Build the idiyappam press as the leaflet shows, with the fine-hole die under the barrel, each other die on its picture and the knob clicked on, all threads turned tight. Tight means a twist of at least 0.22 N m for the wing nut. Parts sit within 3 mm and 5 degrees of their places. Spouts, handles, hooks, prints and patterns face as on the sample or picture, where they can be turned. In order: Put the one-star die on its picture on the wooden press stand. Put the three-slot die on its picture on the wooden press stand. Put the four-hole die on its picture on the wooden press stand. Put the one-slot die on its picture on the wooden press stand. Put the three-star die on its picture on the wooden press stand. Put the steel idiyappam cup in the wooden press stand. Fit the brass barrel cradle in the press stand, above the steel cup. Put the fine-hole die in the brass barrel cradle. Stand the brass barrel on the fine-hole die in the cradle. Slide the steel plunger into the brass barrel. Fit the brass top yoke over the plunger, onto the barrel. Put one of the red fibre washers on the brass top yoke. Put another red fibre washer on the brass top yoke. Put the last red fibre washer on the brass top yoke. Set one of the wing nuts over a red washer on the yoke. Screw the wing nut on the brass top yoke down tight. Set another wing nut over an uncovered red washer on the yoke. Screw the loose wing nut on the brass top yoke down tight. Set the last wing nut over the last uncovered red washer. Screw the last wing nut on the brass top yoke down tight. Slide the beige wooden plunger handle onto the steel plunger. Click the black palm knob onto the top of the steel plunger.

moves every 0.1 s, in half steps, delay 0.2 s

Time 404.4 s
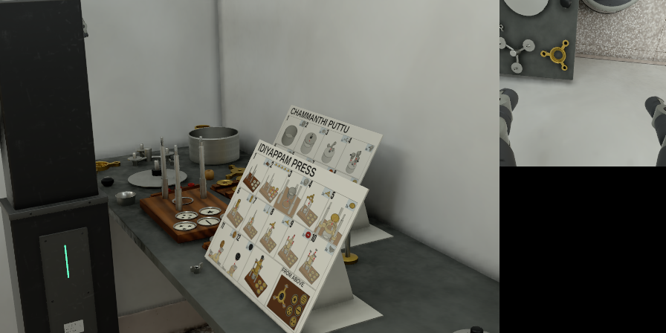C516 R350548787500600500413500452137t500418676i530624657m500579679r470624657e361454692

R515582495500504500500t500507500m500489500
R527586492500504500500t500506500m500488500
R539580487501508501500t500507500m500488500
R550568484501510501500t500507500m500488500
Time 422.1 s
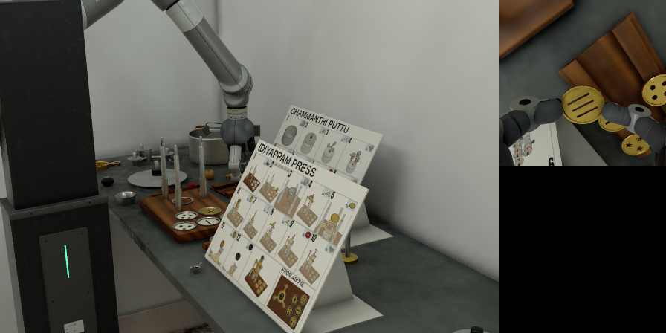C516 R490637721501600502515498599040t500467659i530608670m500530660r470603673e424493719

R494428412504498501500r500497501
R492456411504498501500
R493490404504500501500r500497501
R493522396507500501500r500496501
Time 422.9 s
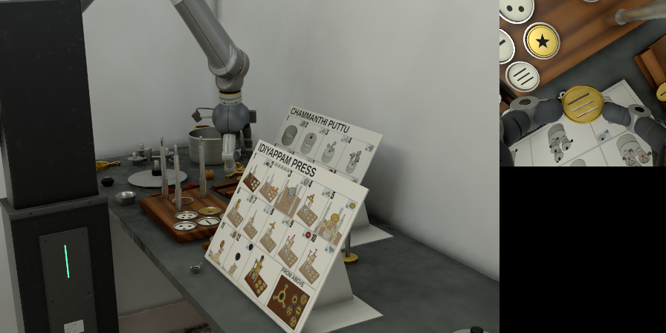C516 R486630679501599511513489599040t500467659i530608670m500530660r470594676e430481689

R495552432504498498500e540538472
R499546463e530532476
R499532486e519522488
R500514497e508508497
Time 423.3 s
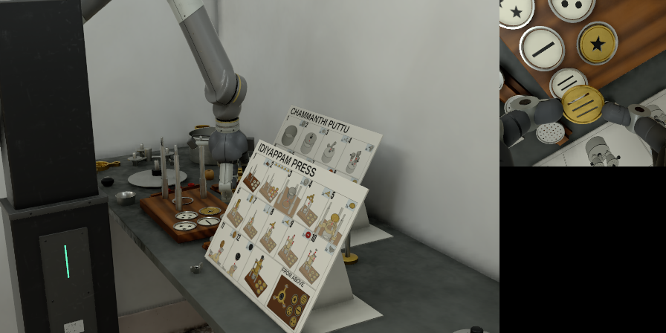C516 R485641664501599515512485598040t500467659i530608670m500530660r470594676e439489682

hold
hold
hold
R500518500e509516508
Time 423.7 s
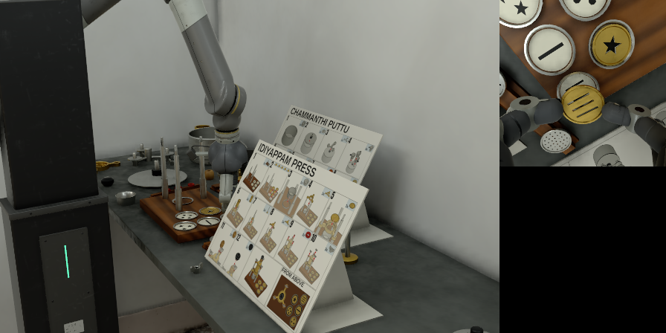C516 R485643664501599514512486598040t500467659i530608670m500530660r470594676e440490681

R499536499e519532515
R499536499e519530509
R500524500e511518500
Re506508497
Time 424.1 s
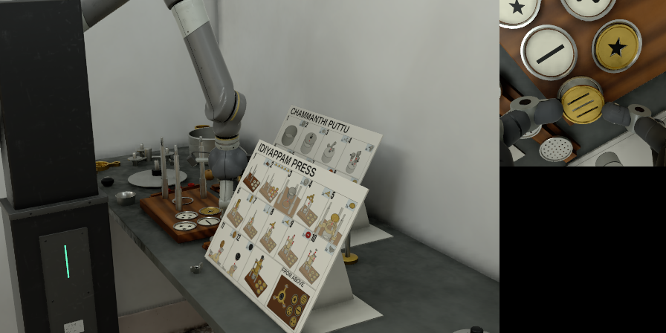C516 R485649664501599514512486598040t500467659i530608670m500530660r470594676e443495683

R500502500
hold
hold
Rt500506497m500492498
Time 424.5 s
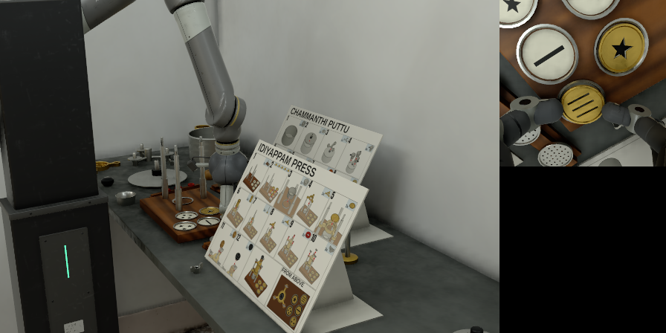C516 R485650664501599514512486598040t500467659i530608670m500530660r470594676e444496683

Rt500502499m500497499
Rt500499500m500501500
Rt500497500m500502499
Rt500496500m500504500
Rt500496500i500505496r500510495
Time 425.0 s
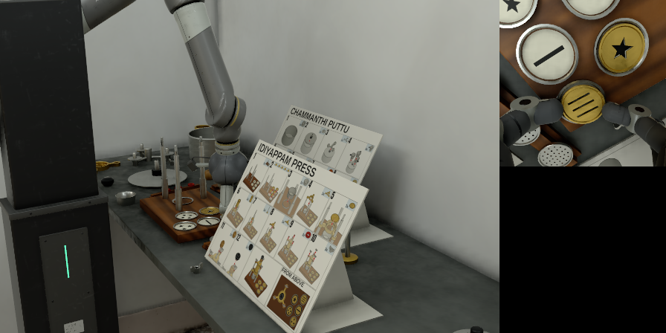C516 R485650664501599514512486598041t500467658i530608670m500531661r470594676e444496683

Ri500511492m500502500r500516491
Rt500499500r500521488
Ri500508494r500516490
Ri500505496r500511493
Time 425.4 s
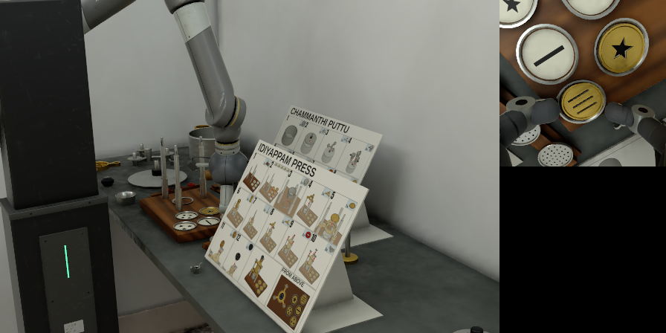C516 R485650664501599514512486598047t500463658i530614666m500534661r470609668e444496683

Ri500505496r500509493
Ri500505496r500507494
Ri500505496r500505496
R499496499t500498503i500505496m500502503
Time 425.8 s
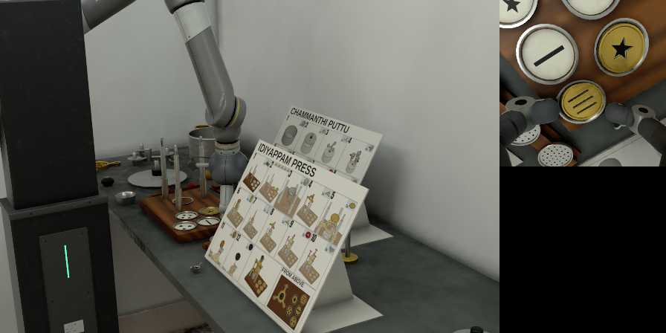C516 R485650664501599514512486598047t500463658i530620661m500534660r470622659e444496683

R499480499
R500460503t500498502m500502502
R501448523500498500500i500502498
R503448547499494499500
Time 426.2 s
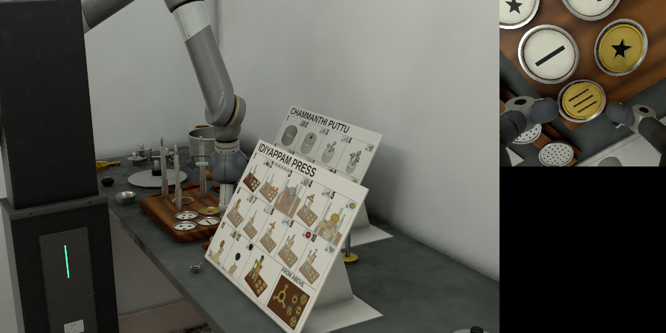C516 R485647664502599514512486598051t500462661i530623658m500536663r470625657e442493683

R509452579496490496500
R508456606494488495500
R509460623494486495500e445480583
R509464626494486495500e445488583
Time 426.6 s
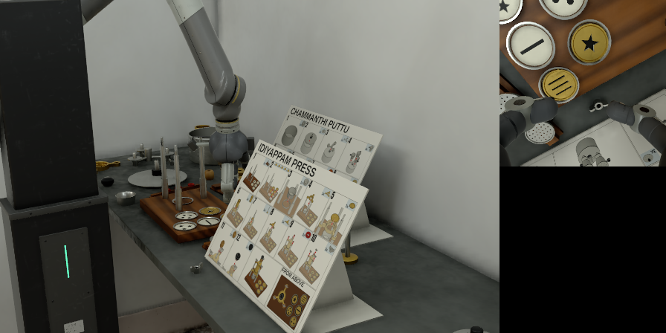C516 R486636677503599513507487599052t500461661i530623659m500537663r470625657e432485694

R511474627494486492500e449496576
R511484627494484492500e455504572
R511498630495484493500e462518571
R509510628495486493500e469530569
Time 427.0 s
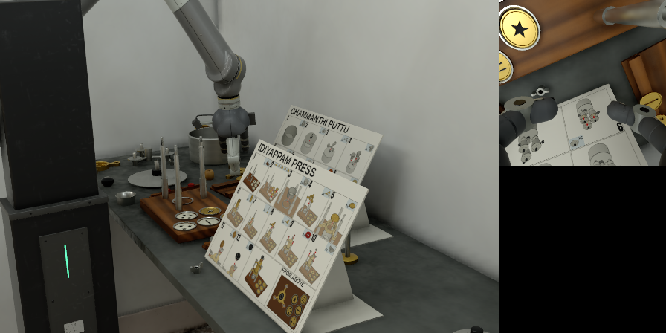C516 R489629704507599509495492600052t500461661i530623659m500537663r470625657e421484712

R509526626497484492500e474540569
R509536623497484492500e481548567
R510542616497486492500
R510542604497488492500
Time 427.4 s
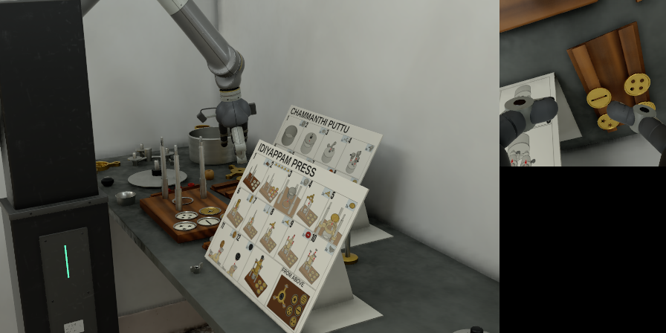C516 R491633732512599506483496598052t500461661i530623659m500537663r470625657e415493728

R506534579498490493500
R503522552500494494500
R502510524
R502502507
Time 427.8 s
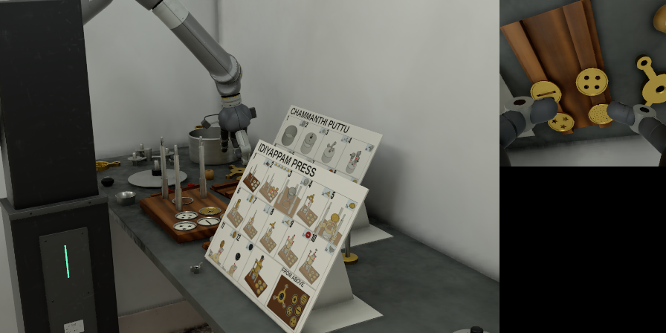C516 R493641754516599504475500597052t500461661i530623659m500537663r470625657e412503737

hold
hold
R499510499500512503500
R501520499499528507500
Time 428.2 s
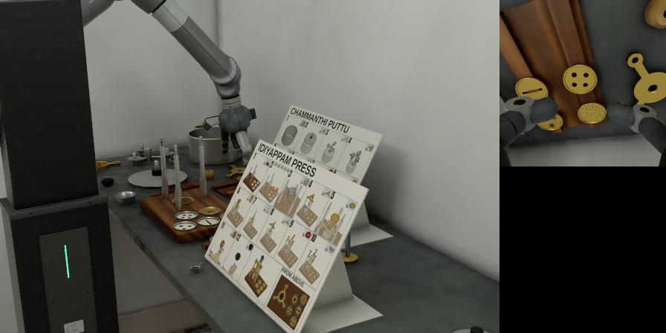C516 R493641755517598505475500597052t500461661i530623659m500537663r470625657e412504737

R503526500499546513500
R503524497501560517500
R503524494502560518500
R503524497502552515500e517548508
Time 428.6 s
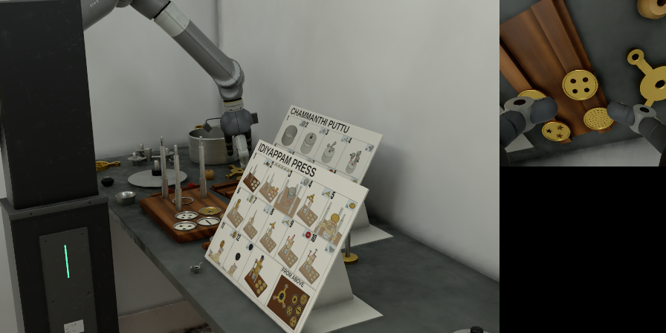C516 R493646755510599501501499600052t500461661i530623659m500537663r470625657e413513742

R501526499502534510500e513540507
R500526500502516504500
R500524500501506501500
R499522499
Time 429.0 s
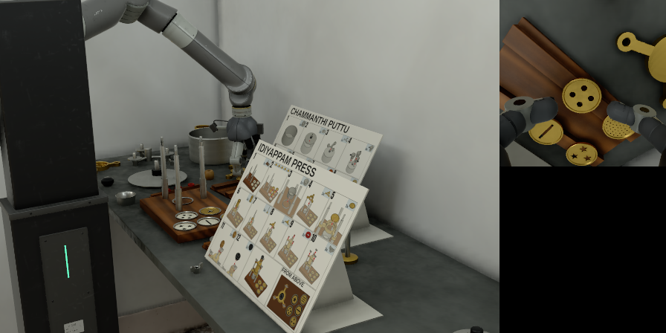C516 R493651754501600500534500594052t500461661i530623659m500537663r470625657e416522743

R500514500
R500504500
hold
hold
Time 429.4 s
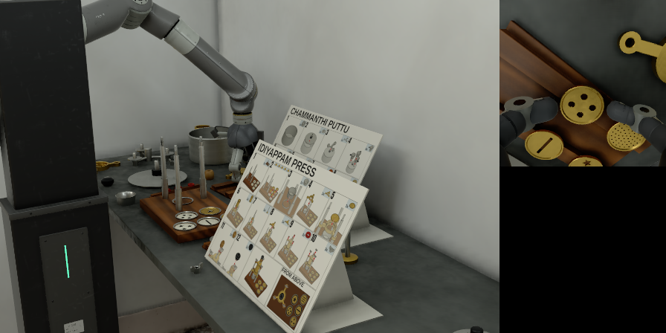C516 R493655754500600500535500594052t500461661i530623659m500537663r470625657e417524743

Rt500505497i500502498m500496497
Rt500506497m500495497
Rm500500499
Rt500501500m500501501
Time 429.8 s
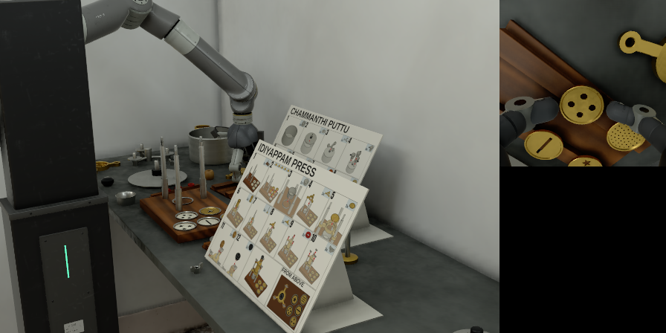C516 R493655754500600500535500594047t500464659i530622659m500535661r470625657e417524743

Rt500499501i500502498m500496499r500499501
Rt500501500i500498501m500492497r500496504
Rt500504500i500494505m500489496r500491507
Rt500504499i500492506r500491507
Rt500508497i500494505m500490497r500492506
